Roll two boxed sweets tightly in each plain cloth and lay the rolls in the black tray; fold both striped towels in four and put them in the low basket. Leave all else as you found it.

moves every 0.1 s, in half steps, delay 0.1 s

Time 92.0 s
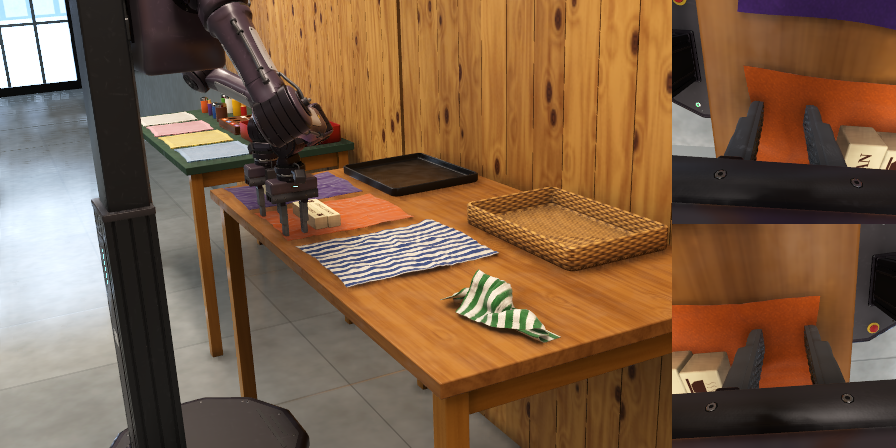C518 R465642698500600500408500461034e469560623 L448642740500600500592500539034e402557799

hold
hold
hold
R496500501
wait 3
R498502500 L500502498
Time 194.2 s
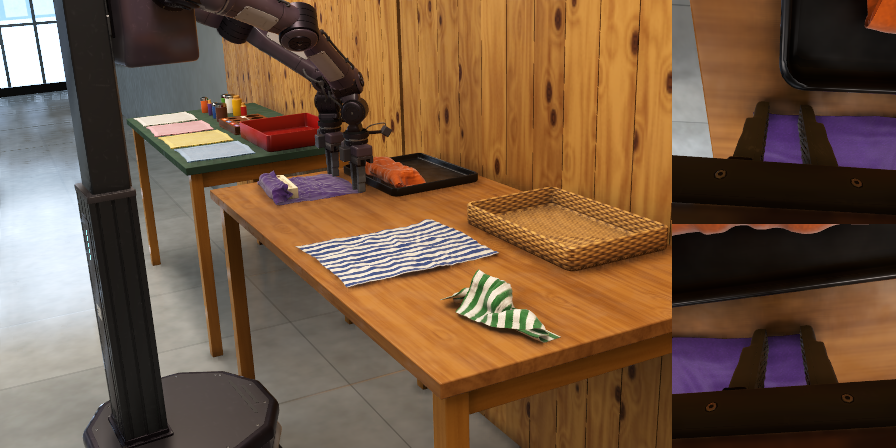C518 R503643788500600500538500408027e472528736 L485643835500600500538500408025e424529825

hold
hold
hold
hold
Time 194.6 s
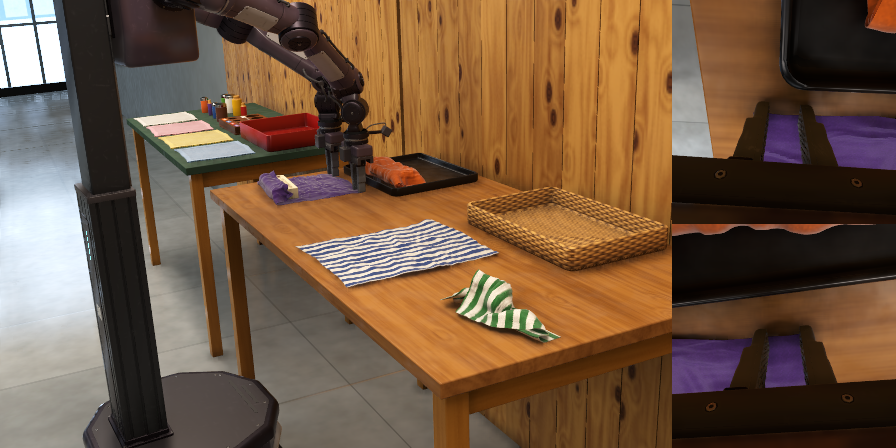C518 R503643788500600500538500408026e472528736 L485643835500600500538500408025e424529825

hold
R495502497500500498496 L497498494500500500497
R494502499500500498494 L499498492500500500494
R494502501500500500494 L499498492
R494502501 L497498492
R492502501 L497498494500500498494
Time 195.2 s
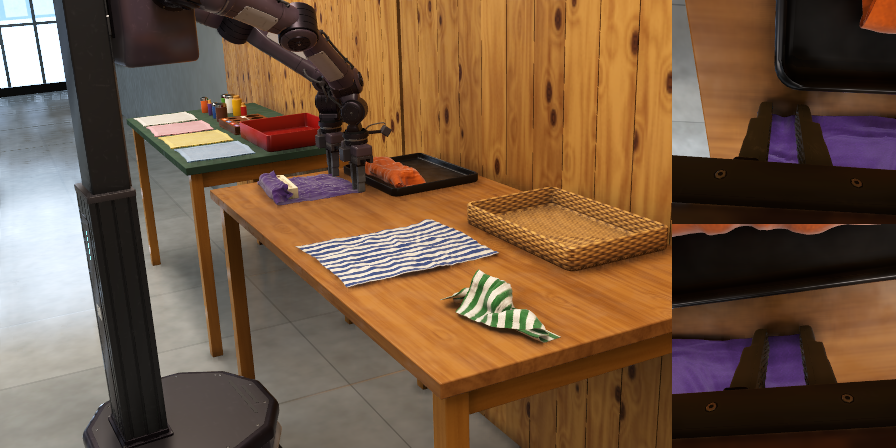C518 R503643788500600500538500408026e471528736 L485643835500600500538500408019e425529824

R492502499500500500494 L497498494
R492502499 L497498494502500500497
R494502499500500500495 L497498494502500500495
L497498494500500500500
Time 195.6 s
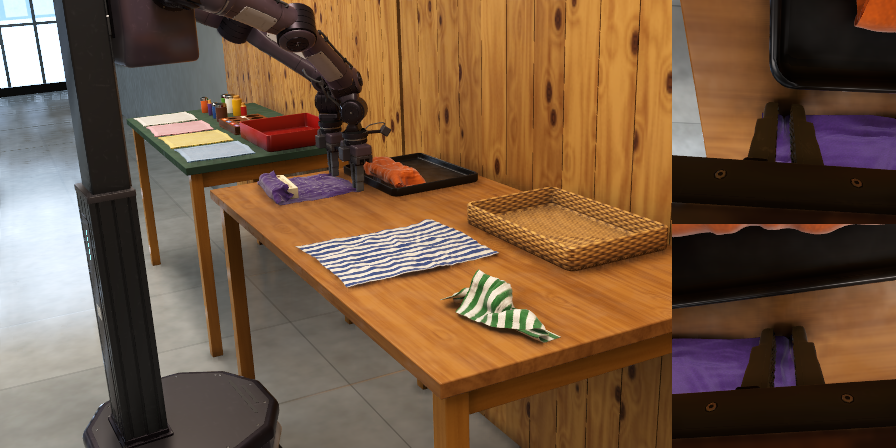C518 R503643789500600500538500408014e470529737 L485643834500600500538500408010e425529824

R493502497500500500497 L497498494500500500497
hold
R493502497500500500505 L495498497500500500505
R493502497500500500497 L496498499500500500497
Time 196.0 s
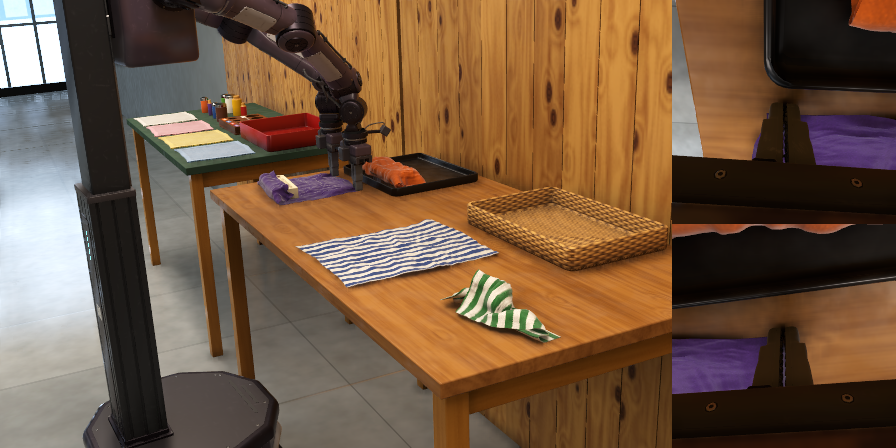C518 R502643790500600500538500408002e470529738 L486643833500600501538500408002e425529824

hold
L495498497
R495502497500500500497
hold
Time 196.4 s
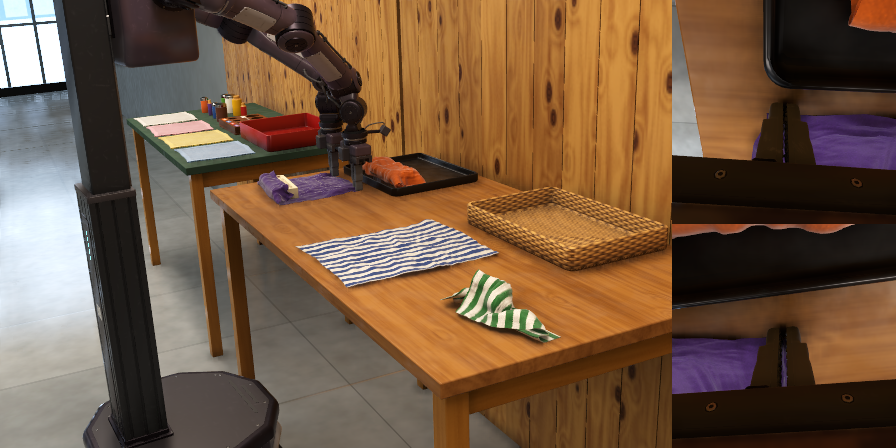C518 R502643790500600500538500408002e470529738 L486643833500600501538500408002e425529824

hold
hold
R495502495500500500504 L496498499500500500504
hold
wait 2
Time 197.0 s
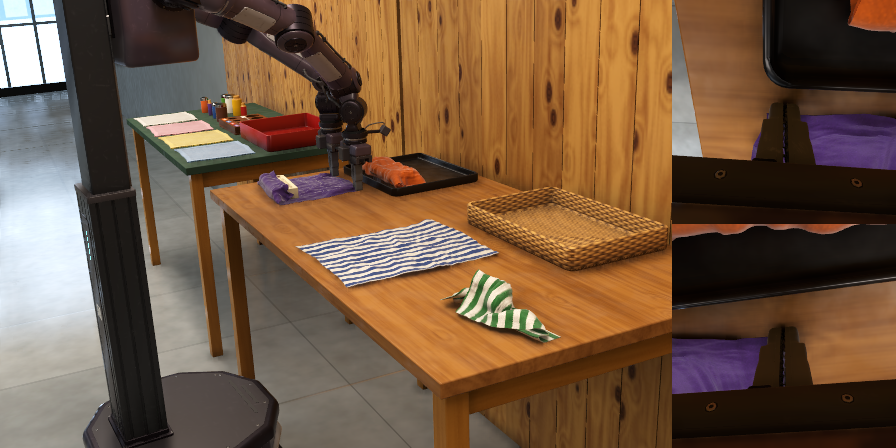C518 R502643790500600500538500408002e469529738 L486643833500600500538500408002e425529824

hold
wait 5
Re490514500
Re484522501
Re478522504
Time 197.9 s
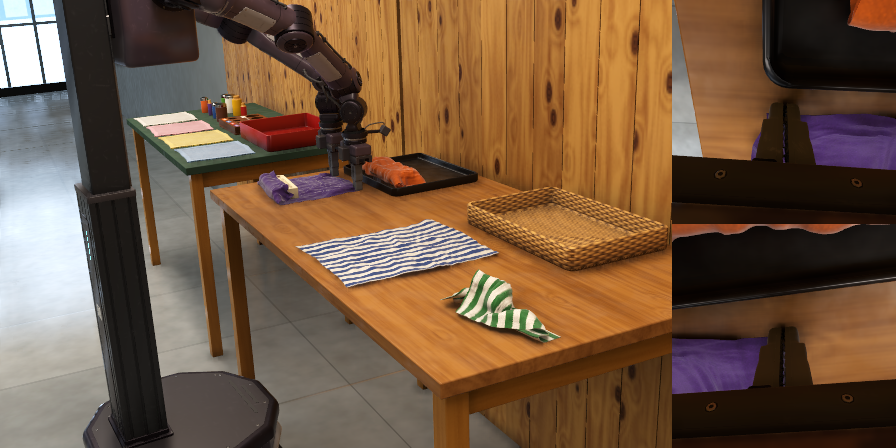C518 R502643790500600500538500408002e469530738 L486643833500600500538500408002e425529824

Re477520506
Re479520506
Re481516506
hold
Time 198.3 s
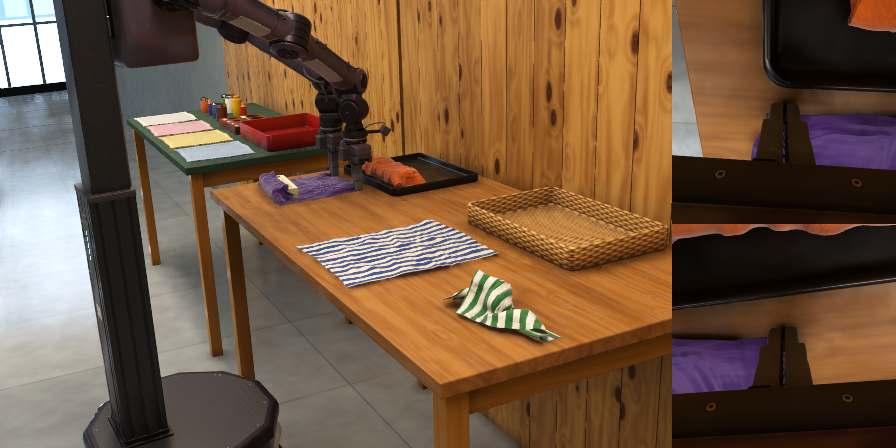C518 R503643790500600500538500408002e467534738 L486643833500600500538500408002e425529824

Re488514500
hold
R492502489
R492502489500500500500e501512486
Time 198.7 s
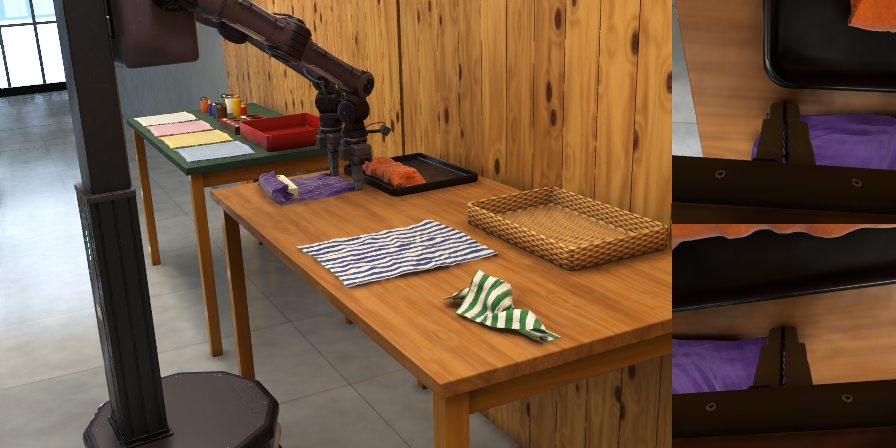C518 R503643791500600500538500407002e465536738 L486643833500600500538500408002e425529824

Re504518477
Re501518482
Re497518484
Re495522485
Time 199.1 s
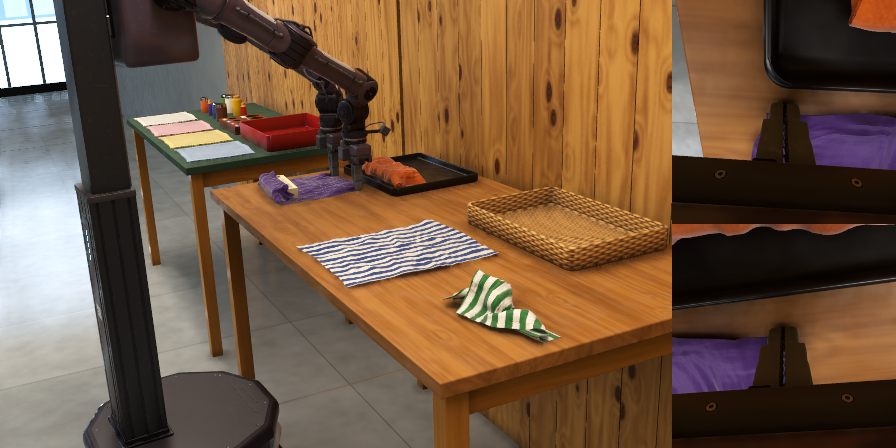C518 R502643790500600500538500408002e467539733 L486643833500600500538500408002e425529824

Re491522485
Re489524486
Re487524486
Re486524488
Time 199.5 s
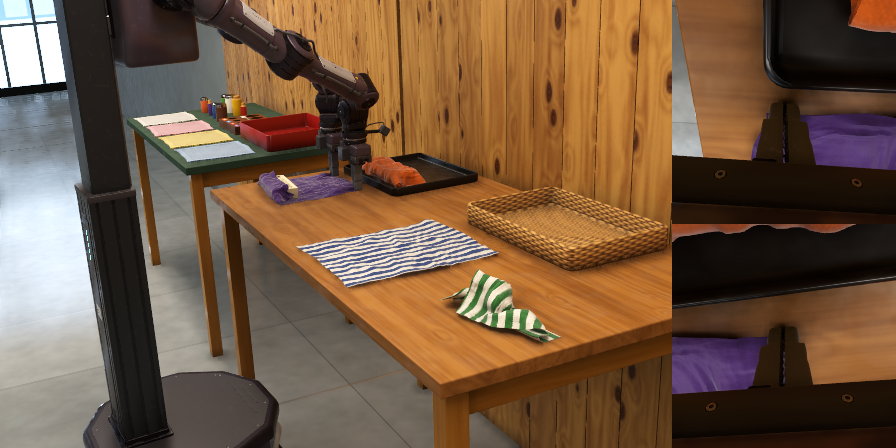C518 R502643790500600500538500408002e466544728 L486643833500600500538500408002e425529824

Re482524489
Re478526490
Re476526492
Re475524494
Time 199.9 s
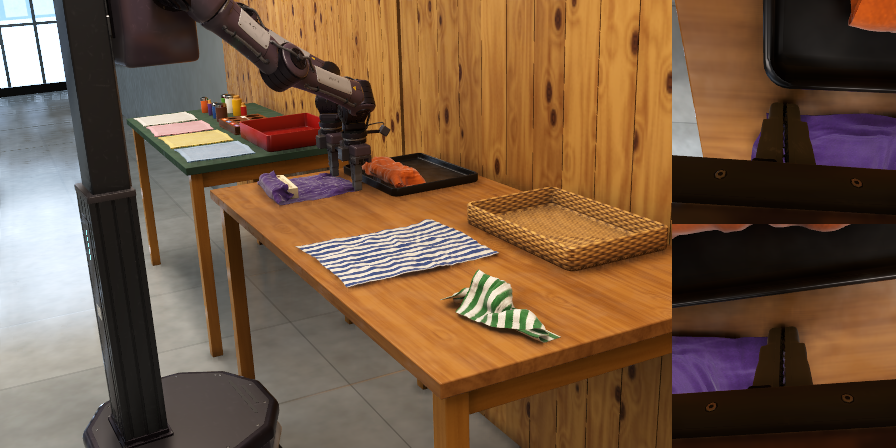C518 R502643790500600500538500408002e462550724 L486643833500600500538500408002e425529824

Re473522497
Re473520499
R493492495e477520496 L493490497
R489476494500500498500e480518489 L489474498
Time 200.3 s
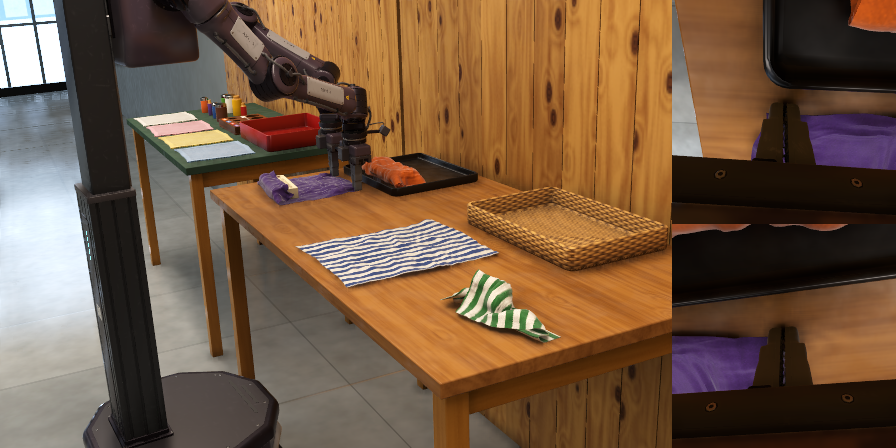C518 R502643790500600500538500408002e456556722 L486643833500600500538500408002e425529824

R487458496 L486456499500500498500
R483448495502500498500 L483446497
R479446494502500498500 L481446495502500498500
R478446492502500498500 L483446495502500498500
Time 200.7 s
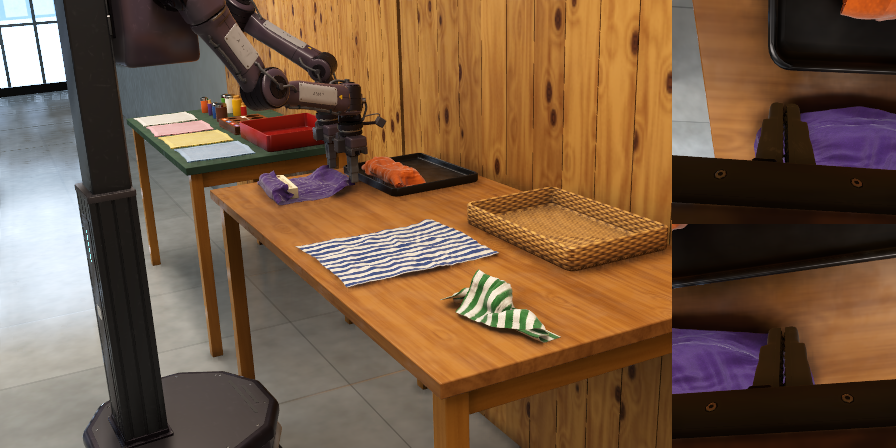C518 R500637789501600501538500408002e450561718 L484637833501600501538500407002e422521835

R478446490501500496500 L480446493501500496500
R475450486501500496500 L476448490501500496500e480462536
R471450487501500496500 L471450487503500495500
R467452486501500494500 L465452484503500493500
